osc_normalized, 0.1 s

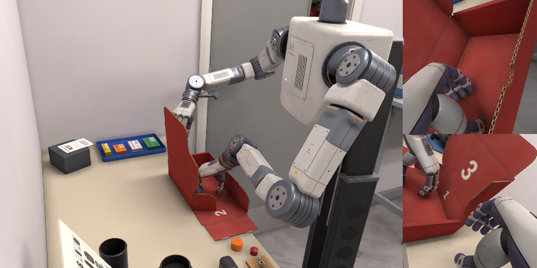R 407 -309 129, 13 24 -96, 45 85 28, 47, tips 15 16 124, 21 78 126, 4 78 126, -13 78 121, -28 80 109. L 344 -94 17, 0 -1 -100, -88 48 -1, 44, tips 19 -18 124, 21 -77 125, 4 -78 125, -12 -78 122, -28 -81 109. Base. Camera 581 951 710, -17 -90 -41, -98 17 4

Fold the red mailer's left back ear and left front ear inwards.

[-0.089, 0.027, -0.009, -0.037, 0.023, -0.062, 0.02, 0.000, 0.000, 0.000, 0.000, 0.000, 0.000, 0.000, 0.000, 0.000, 0.000, 0.000, 0.000, 0.000, 0.000, 0.000, 0.003, -0.005, 0.078, 0.002, 0.000, 0.004, -0.67, -0.001, 0.097, -0.001, 0.000, -0.092, -0.007, 0.000, -0.082, -0.006, 0.000, -0.061, 0.003, -0.002, -0.062, -0.019, 0.000, 0.000, 0.000]
